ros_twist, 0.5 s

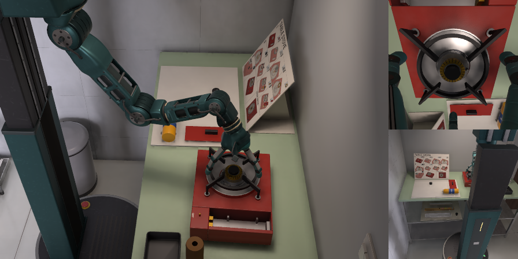R 583 -132 143, 1 -1 -100, -84 55 -1, 148, tips 0 -95 146, 82 48 146, -82 47 146. Base. Camera 474 -1227 1370, -2 71 -70, 100 3 1

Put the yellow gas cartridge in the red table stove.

twist: {linear: {x: -0.136, y: 0.158, z: 0.045}, angular: {x: 0.00, y: -0.84, z: -0.25}}
gripper: {position: 0.135}
thumb: {thumb_x: 0.000, thumb_y: 0.026, thumb_z: 0.010}
index: {index_x: -0.035, index_y: -0.020, index_z: 0.009}
middle: {middle_x: 0.034, middle_y: -0.020, middle_z: 0.009}
cmd_vel: {linear: {x: 0.000, y: 0.000}, angular: {z: 0.000}}
